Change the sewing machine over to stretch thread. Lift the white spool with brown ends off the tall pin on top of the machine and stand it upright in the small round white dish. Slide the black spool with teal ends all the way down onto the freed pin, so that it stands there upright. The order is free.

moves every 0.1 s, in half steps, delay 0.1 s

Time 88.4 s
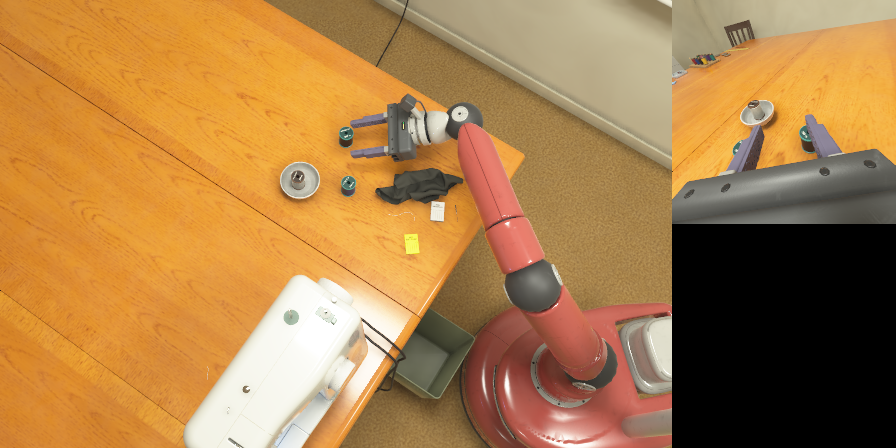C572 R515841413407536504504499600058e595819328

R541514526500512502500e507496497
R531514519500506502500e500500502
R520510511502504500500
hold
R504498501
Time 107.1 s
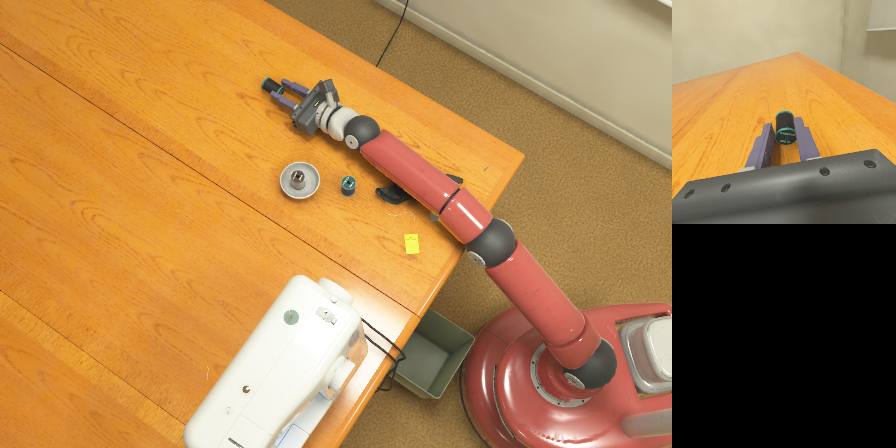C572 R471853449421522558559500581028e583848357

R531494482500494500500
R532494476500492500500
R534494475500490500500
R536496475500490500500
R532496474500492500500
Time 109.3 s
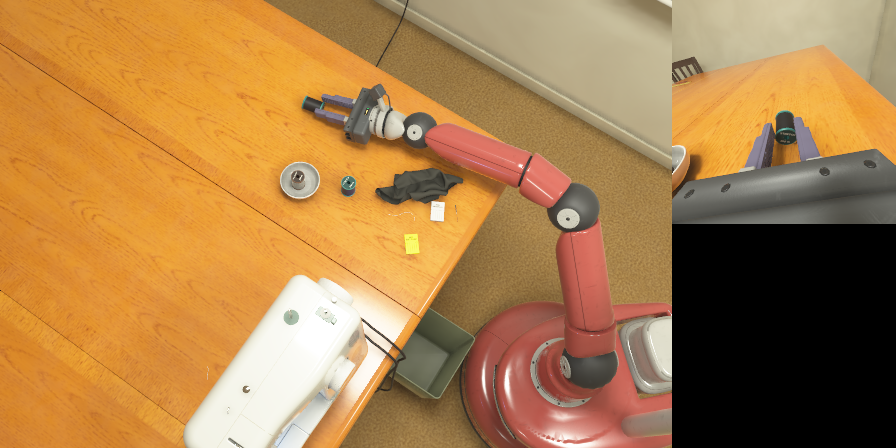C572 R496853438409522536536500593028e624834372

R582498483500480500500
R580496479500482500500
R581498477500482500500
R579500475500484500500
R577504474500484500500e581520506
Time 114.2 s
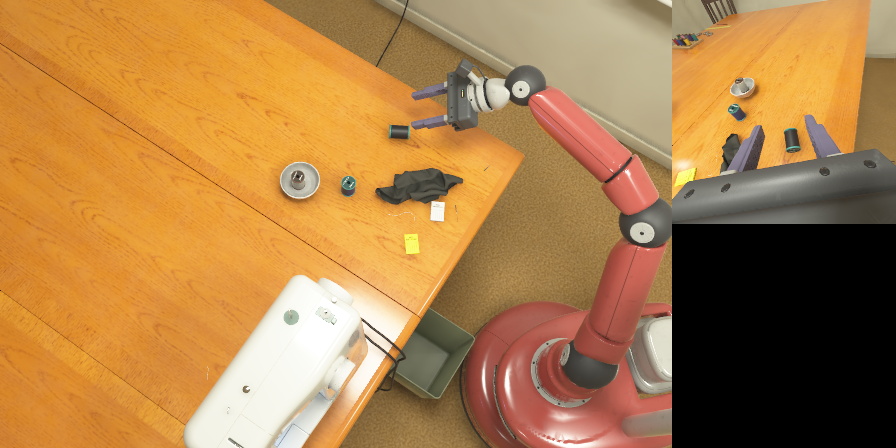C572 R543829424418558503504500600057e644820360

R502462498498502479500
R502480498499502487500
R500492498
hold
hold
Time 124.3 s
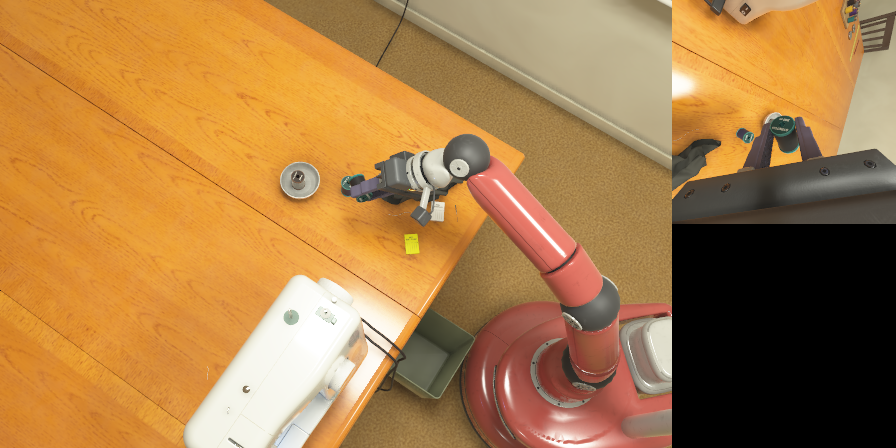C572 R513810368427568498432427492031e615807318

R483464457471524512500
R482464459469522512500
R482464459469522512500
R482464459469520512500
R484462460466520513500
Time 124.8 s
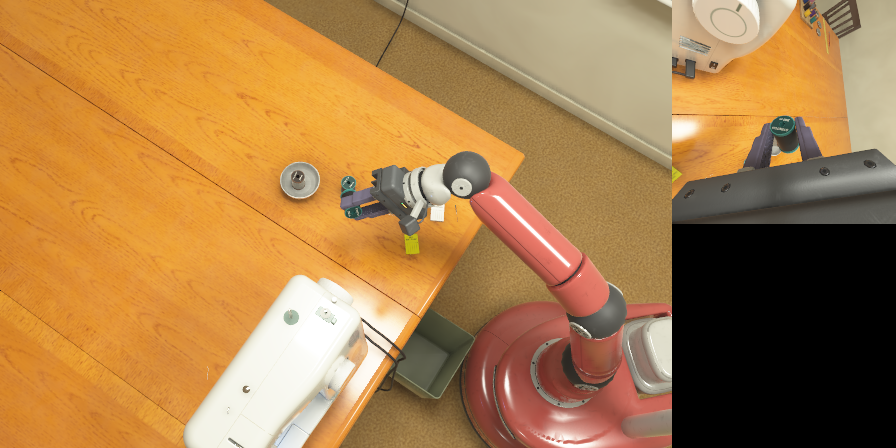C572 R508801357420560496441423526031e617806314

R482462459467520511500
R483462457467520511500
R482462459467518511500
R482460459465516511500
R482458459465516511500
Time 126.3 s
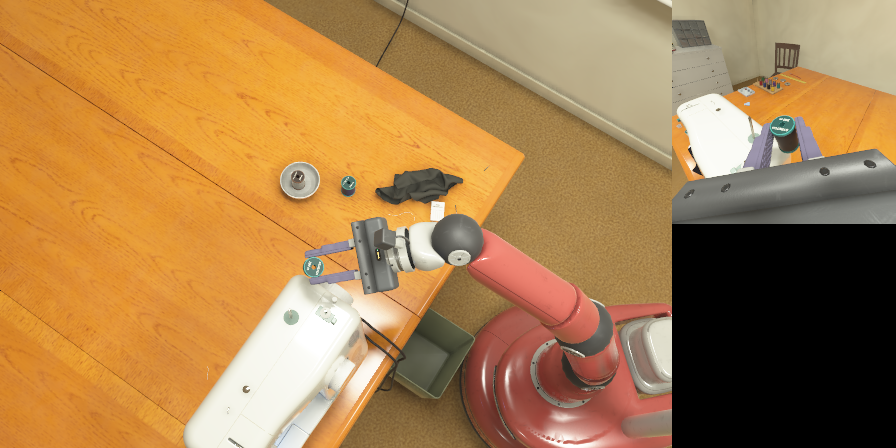C572 R490769319405529489483481597031e609809306

R470470434468506507500
R475482447476504507500
R482490461485502505500
R492496480491502502500
hold
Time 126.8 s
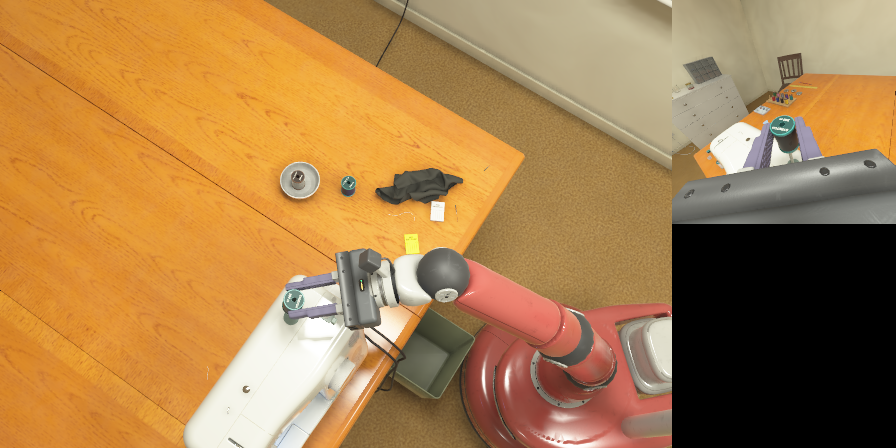C572 R484765307404523488487500599031e603811303

hold
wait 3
R502500502
R501500504
hold
hold
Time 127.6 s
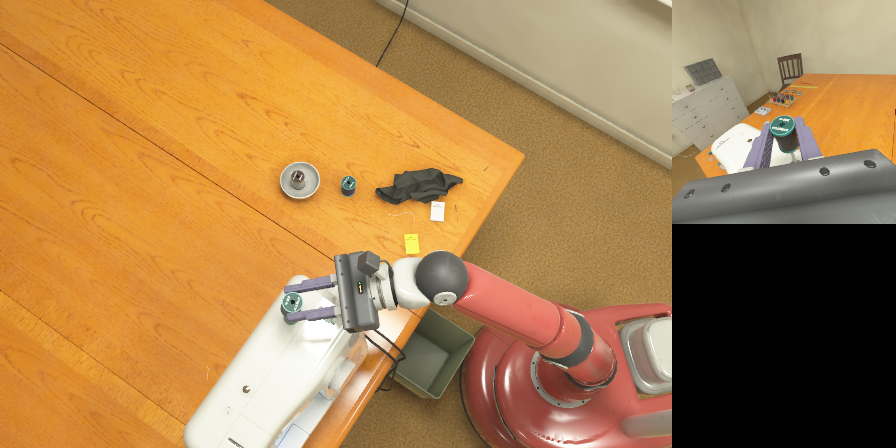C572 R484765307404523488487500599031e603811303

hold
R502500502
R500504502
R500508502500500498500
R500508502501500496500
R500508502501500496500
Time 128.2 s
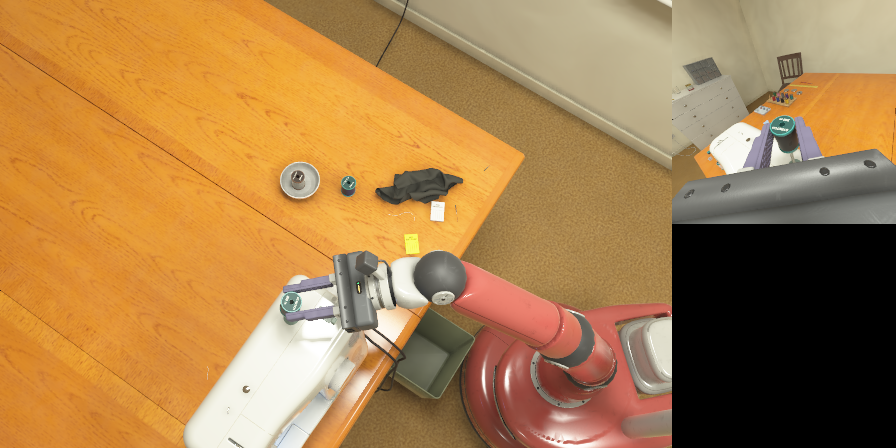C572 R484766307404524488487500599031e603811303

R500508502499500496500
R502510500499500496500
R502510500501500496500
R502508502
hold
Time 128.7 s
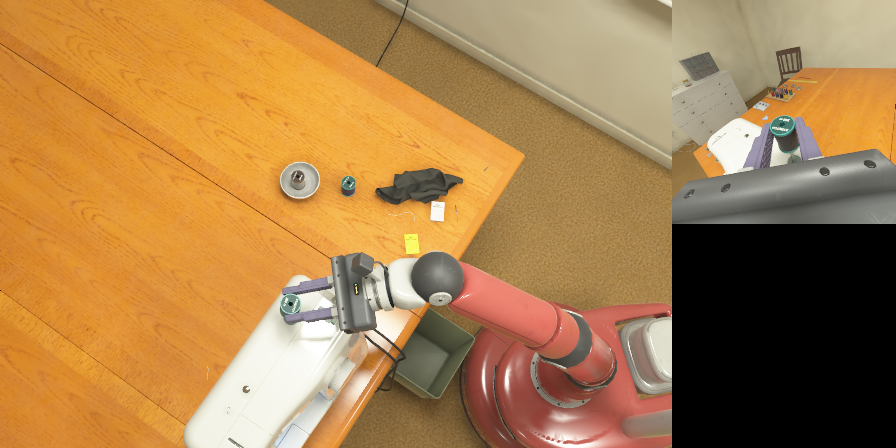C572 R483769307405528488487500599031e603811303

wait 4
R503496503
hold
hold
hold
R502512502501500494500
R502524502500500490500
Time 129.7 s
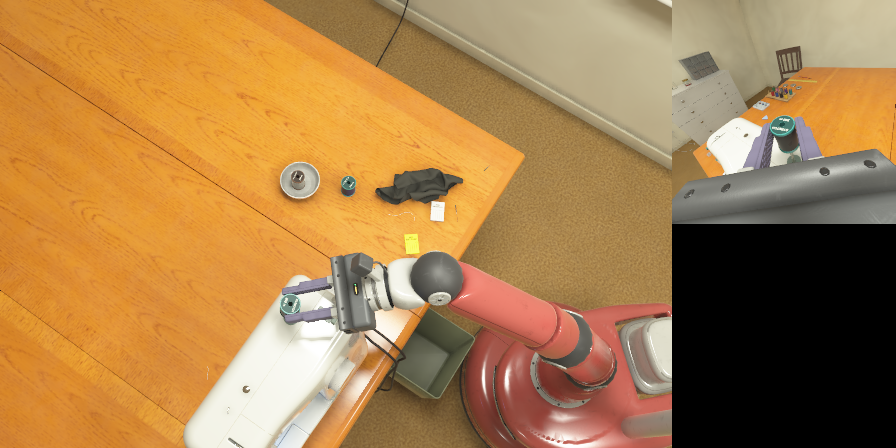C572 R483769307405528488487500599031e602811303

R499538504500500490500
R502542502501500494500
R503540503501500496500
R503536503
R503528503
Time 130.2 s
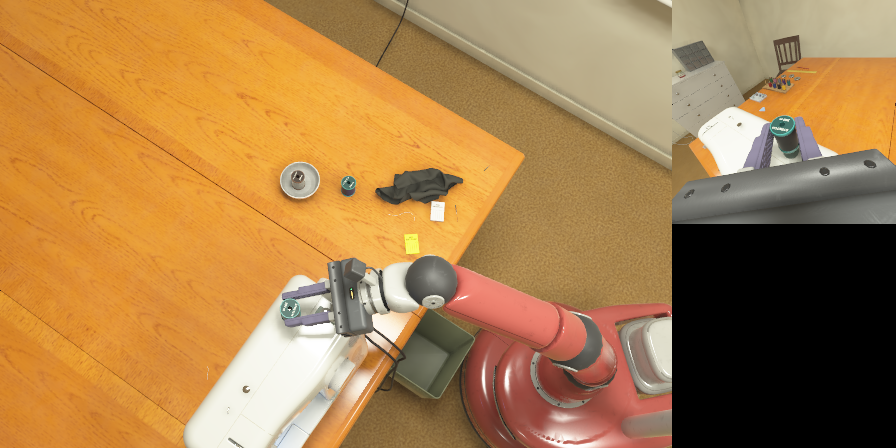C572 R483779307407534488487500599031e608809301

R503518503
R503506503
hold
hold
R503500503500502500519
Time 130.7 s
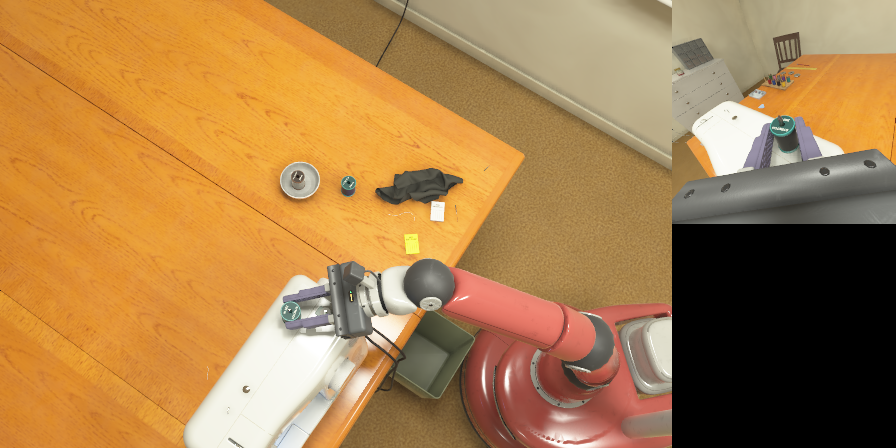C572 R483782307407534488487500599031e611808301

hold
R503498503500500500500
hold
hold
hold
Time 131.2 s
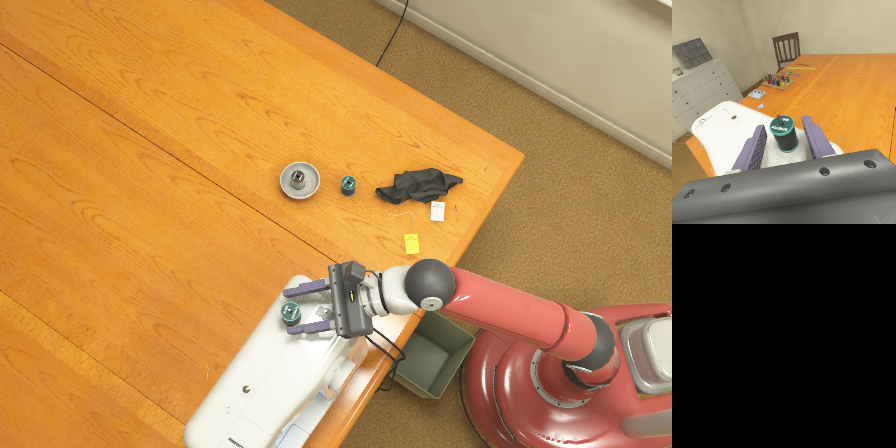C572 R483782307407534488487500599050e611808301

hold
hold
hold
R500498500
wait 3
R521488505500500500503
R541476507500500500506
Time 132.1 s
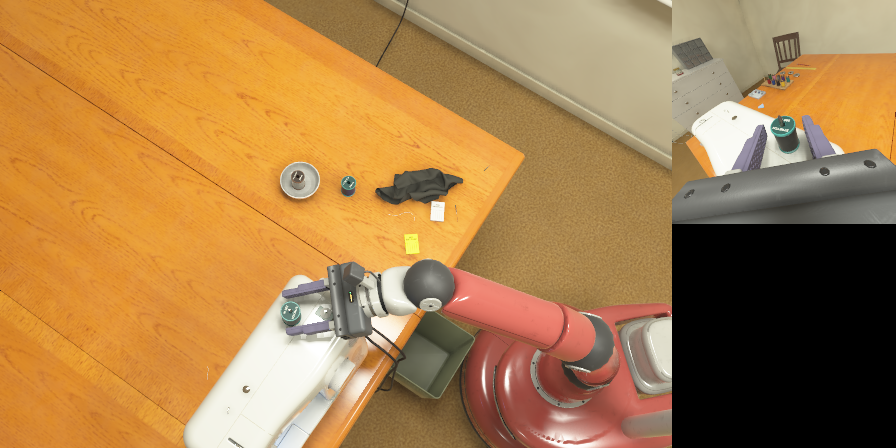C572 R483782307407534488487500599050e610808301

R568462509
R579456511500500500503
R585452513
R579456511
R563466510
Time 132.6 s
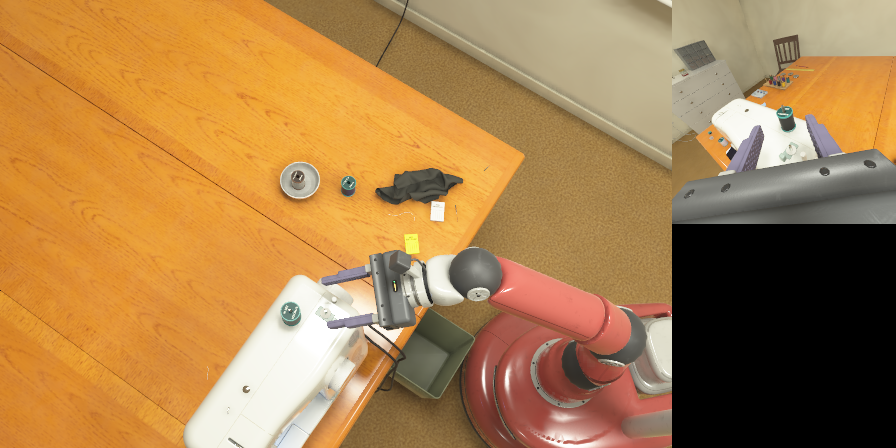C572 R503771310407534488487500599059e626804303

R545476508
R524486503
hold
hold
hold
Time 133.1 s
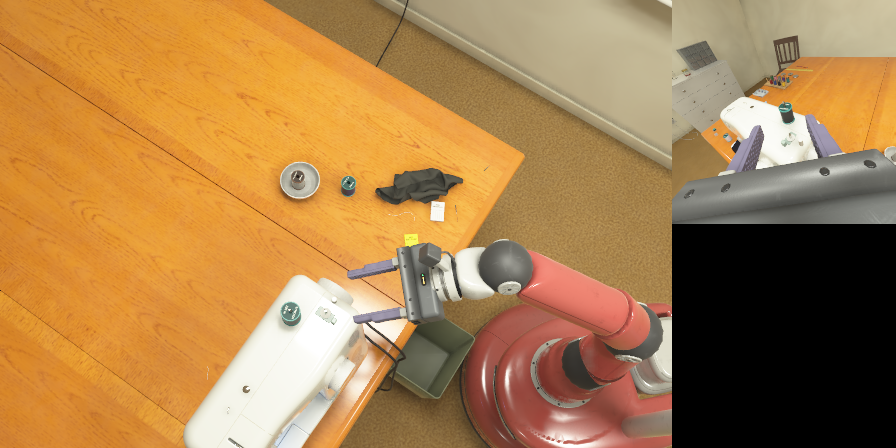C572 R509768310407534488487500599059e629803304

R502498502
hold
hold
hold
hold
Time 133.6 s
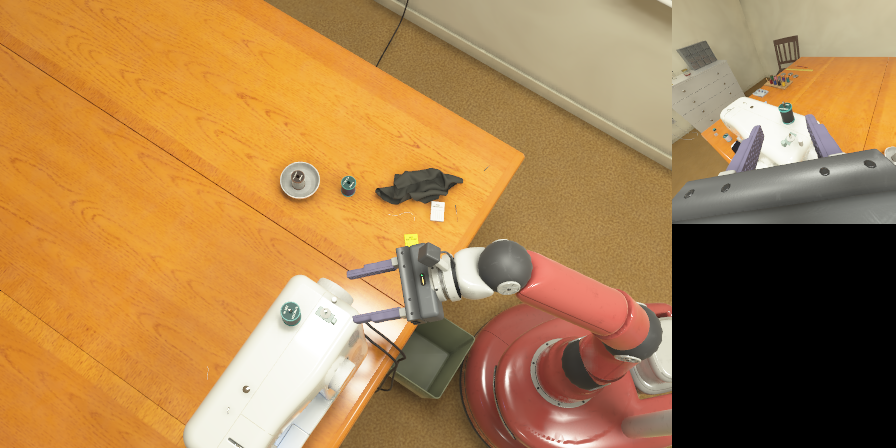C572 R508768310407534488487500599059e629803304

hold
hold
hold
hold
hold
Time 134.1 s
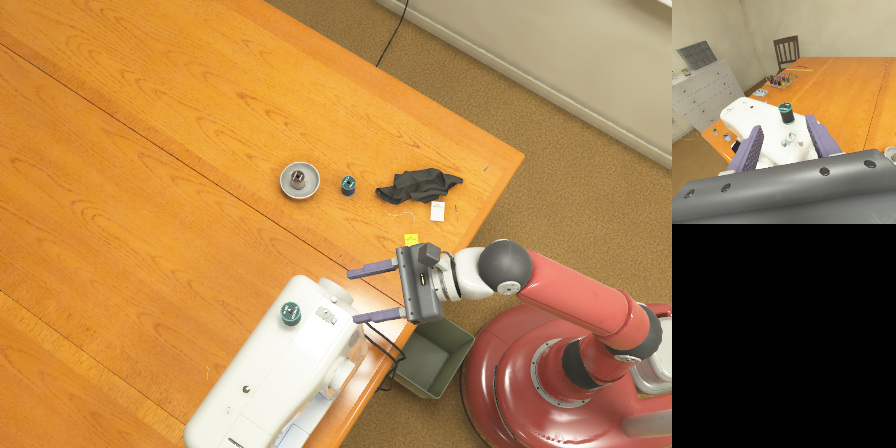C572 R508768310407534488487500599059e629803304

done
